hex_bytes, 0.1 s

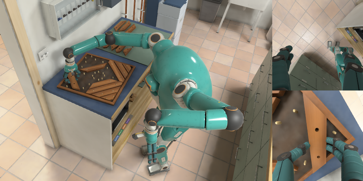R -380 1163 1216, -2 100 0, -90 -2 -43, 38, tips 0 -27 145, 12 28 146, -12 28 146. L 117 985 588, 0 100 1, -24 -1 97, 126, tips 0 75 145, 12 -74 147, -12 -74 147. Base. Camera 1209, 4 71 70, 100 -6 0

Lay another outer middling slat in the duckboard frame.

802801819800800800CF9800800800800800800800800800800800800800800800000800800800800800800800800800800800800
